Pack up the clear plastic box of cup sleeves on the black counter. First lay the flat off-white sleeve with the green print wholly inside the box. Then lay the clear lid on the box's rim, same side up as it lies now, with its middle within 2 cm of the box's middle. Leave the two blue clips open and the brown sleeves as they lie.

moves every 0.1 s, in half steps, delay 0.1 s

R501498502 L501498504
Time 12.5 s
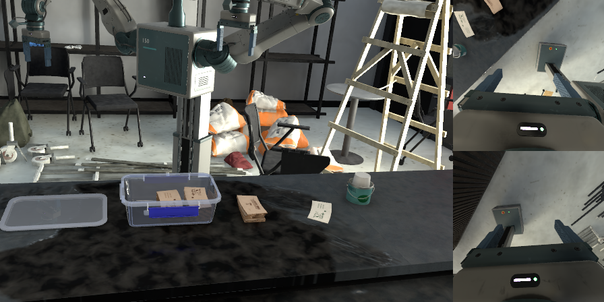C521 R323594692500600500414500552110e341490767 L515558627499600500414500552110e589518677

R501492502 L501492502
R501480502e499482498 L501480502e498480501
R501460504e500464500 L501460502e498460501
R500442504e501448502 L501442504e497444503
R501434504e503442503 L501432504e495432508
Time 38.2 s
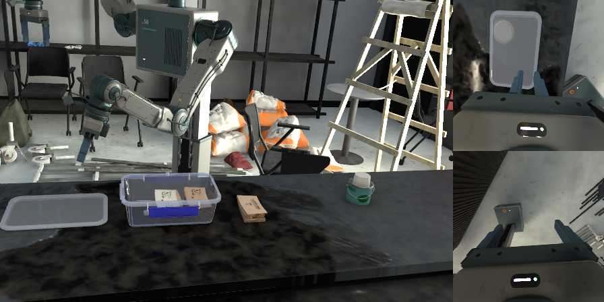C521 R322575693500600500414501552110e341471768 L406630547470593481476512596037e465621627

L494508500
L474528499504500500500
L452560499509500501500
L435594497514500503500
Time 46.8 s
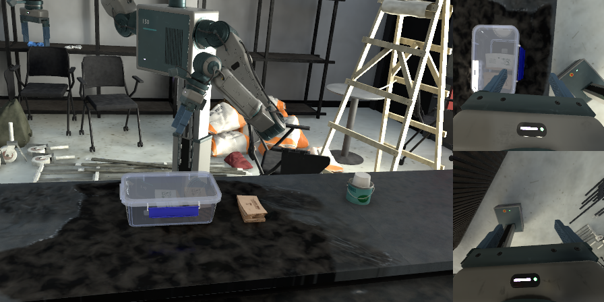C521 R323575692500600500414500552110e341471767 L472612575463590477478515596090e551618630

done
